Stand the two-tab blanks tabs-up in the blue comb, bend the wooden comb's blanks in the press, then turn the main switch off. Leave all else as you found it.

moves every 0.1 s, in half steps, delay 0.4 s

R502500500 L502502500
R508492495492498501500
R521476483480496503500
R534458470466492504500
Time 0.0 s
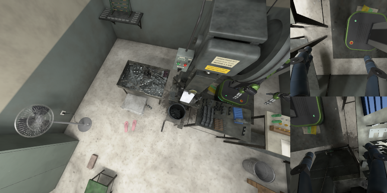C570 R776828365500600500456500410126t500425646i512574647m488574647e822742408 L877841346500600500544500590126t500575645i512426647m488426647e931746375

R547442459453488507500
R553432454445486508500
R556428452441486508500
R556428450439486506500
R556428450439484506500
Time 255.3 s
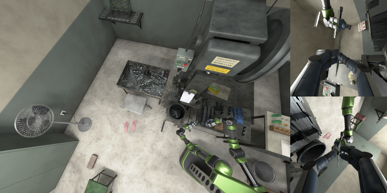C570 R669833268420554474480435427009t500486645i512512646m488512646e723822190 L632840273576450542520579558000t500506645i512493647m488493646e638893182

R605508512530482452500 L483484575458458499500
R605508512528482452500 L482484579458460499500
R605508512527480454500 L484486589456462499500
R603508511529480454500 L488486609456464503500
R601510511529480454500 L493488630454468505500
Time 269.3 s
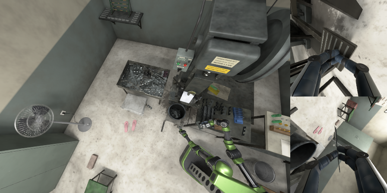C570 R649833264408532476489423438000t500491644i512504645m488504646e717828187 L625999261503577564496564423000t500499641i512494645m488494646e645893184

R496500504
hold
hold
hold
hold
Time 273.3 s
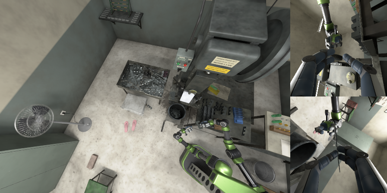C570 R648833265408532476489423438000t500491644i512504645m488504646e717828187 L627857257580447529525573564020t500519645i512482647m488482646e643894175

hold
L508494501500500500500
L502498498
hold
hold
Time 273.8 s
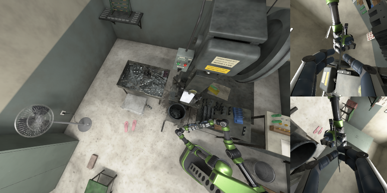C570 R648833265408532476489423438000t500491644i512504645m488504646e717828187 L634841261582444514533565569020t500519645i512482647m488482646e637892183

hold
hold
hold
hold
hold
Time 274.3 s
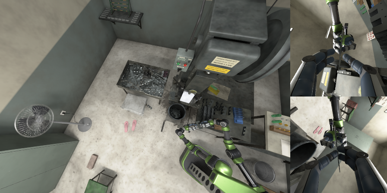C570 R648833265408532476489423438000t500491644i512504645m488504646e717828187 L635840261582444514533565568020t500519645i512482647m488482646e638892183

hold
hold
hold
hold
L508494501t500495500i500506500m500505500
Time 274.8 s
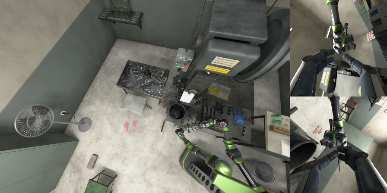C570 R648833265408532476489423438000t500491644i512504645m488504646e717828187 L635840261582444514533565568020t500519645i512482647m488482646e638893183

L518490503498500500500
L524486506t500495500i500506500
L524484506496500502500t500495500i500506500m500505500
L518488505t500495500i500506500m500505500
Lt500495500i500506499m500505500
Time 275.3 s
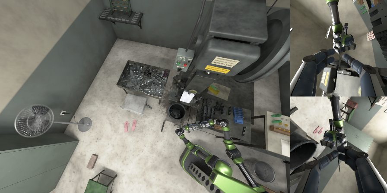C570 R648833265408532476489423438000t500491644i512504645m488504646e717828187 L635840261582444514533565568016t500517645i512485647m488484647e638893183

Lt500495500i500505499m500505500
Lt500499500m500505500
Lt500495498i500504498m500503499
Lt500485492i500512494m500510495
Lt500475485i500520489m500517490
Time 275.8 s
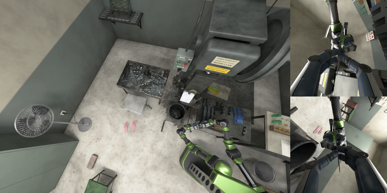C570 R648833265408532476489423438000t500491644i512504645m488504646e717828187 L639838263582445515532567567001t500510646i512493647m488491647e638893183

Lt500473483i500522488m500520489
Rt500521489i500479487m500477486
hold
Lt500475485i500522488
hold
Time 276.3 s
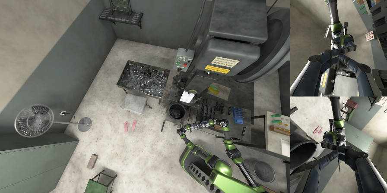C570 R648833265408532476489423438000t500491644i512504645m488504646e717828187 L639838263582445515532567567000t500507644i512494646m488494646e639893183

hold
Rt500519491i500482490m500480489
R502496498t500508497i500492496m500491496 L498496498
Rt500499500i500501500m500501500
R504494498t500498500i500502500m500502500 L496496498
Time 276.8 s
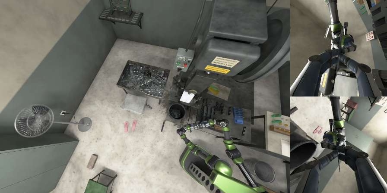C570 R648833265408532476489423438000t500491644i512504645m488504646e717828187 L639838263582445515532567567000t500507644i512494646m488494646e639893183

R524492502502500498500t500497500i500503500m500503500 L482506497498496500500
R545488509504498496500t500497499i500503499m500503499 L468514500494492500500
R573490515509494485500 L465512517484484499500
R593494521516488473500t500499500i500504501m500506500 L471502540474474498500
R603500521523484462500i500505502 L476494558466466500500
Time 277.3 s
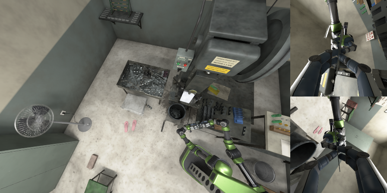C570 R648833265408532476489423438001t500488645i512506645m488506646e717828187 L638838263582445516532567567000t500507644i512494646m488494646e638893183

R609502522527482456500t500499501m500505501 L479490567462462499500
R609506522529482454500t500499501i500503501 L481488569460460499500
R609506522529482454500 L481488571458460497500
R609506522529482454500 L481486571458460497500
R609506522530480452500i500501500 L481486573458458497500
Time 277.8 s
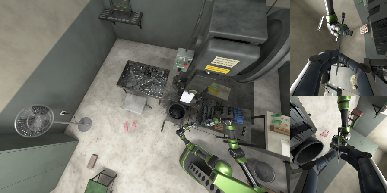C570 R664832269416547474483431430008t500486644i512511646m488512646e722822190 L632840270578448535523576560000t500507644i512494646m488494646e638892183

R609506522530480452500 L483486573458458499500
R609506522530480452500 L483484575458458499500
R609508520530482452500 L484486579458460501500
R607510520529482454500 L486486589458462501500
R607508520529482454500 L488486609456464503500
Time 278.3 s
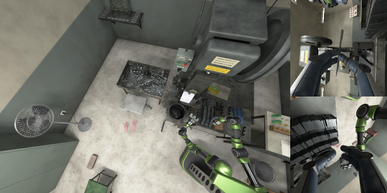C570 R687835274439576477474454415011t500485645i512513646m488514646e726816191 L628838286563463568510591540000t500507644i512494646m488494646e637892185

R605510520529482454500 L490488632456468505500
R597520519525484458500 L497492650457476509500
R583530516523486464500 L502494661459484511500
R555542510516490475500 L508496667463492511500
R530546502 L512498667465496512500
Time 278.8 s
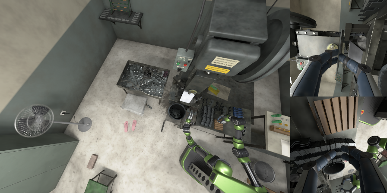C570 R709837279469594489475481405012t500485645i512514646m488514646e729819191 L625836305542487590502599513000t500507644i512494646m488494646e633888197

R512536499 L516500666467500512500
L519502660469500512500
L523506648475500508500
L531512633479498507500
L534516617486498503500
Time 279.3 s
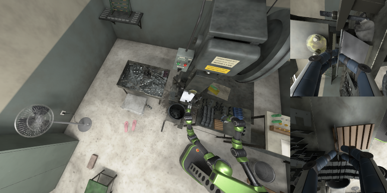C570 R722845282489599499481497402012t500485645i512514646m488514646e732828189 L625837338534514593495599487000t500507644i512494646m488494646e629871226

L537514603490498501500
L532512587
L527508570
L519506545
Lt500476486m500520489
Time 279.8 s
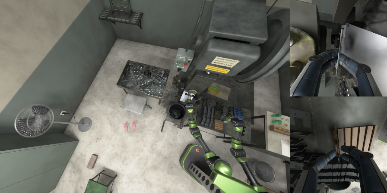C570 R723846282489599499481497402012t500485645i512514646m488514646e732830188 L630840367532530590491595471000t500507644i512494646m488494646e631848246

hold
hold
hold
hold
hold
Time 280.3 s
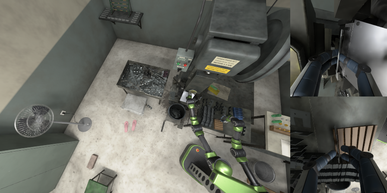C570 R723846282489599499481497402012t500485645i512514646m488514646e732830188 L634842378532532589491595470000t500507644i512495646m488494646e634835253

R500498496
R500496494
hold
R502496494
hold
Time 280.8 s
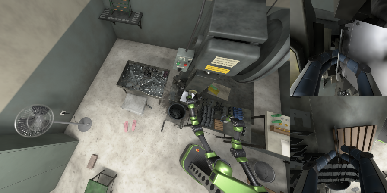C570 R723846282489599499481497402012t500485645i512514646m488514646e732830188 L634842379532532589491595470000t500507644i512495646m488494646e634835253

hold
hold
hold
hold
hold
